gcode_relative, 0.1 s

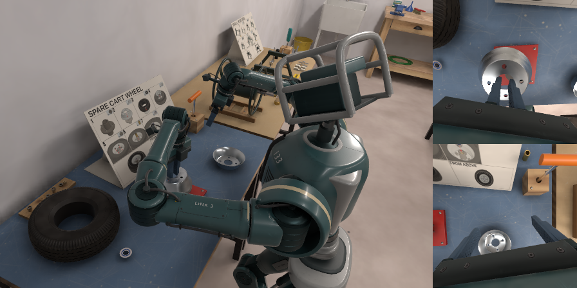R 455 -325 185, 32 -8 -94, 18 -97 14, 110. L 439 31 144, 1 -1 -100, -28 -96 0, 16. Base. Camera 44 780 844, 27 -78 -56, -92 -39 10

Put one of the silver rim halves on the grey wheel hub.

T2 G91 G1 X-1.8 Y-9.8 Z-5.0 A0.0 B0.0 C0.0 S32.2
